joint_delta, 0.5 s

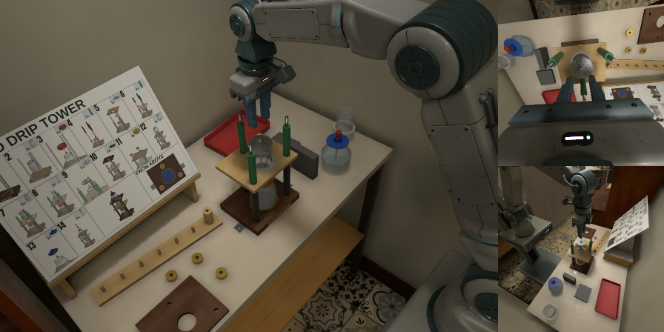R joints -8 25 -11 82 6 73 -6, 599 2 301, -1 2 -100, -4 100 2, 30. Torso joints 434. Camera 88 473 844, 54 -46 -70, -69 -72 -7

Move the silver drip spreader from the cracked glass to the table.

R498503500520498473500500
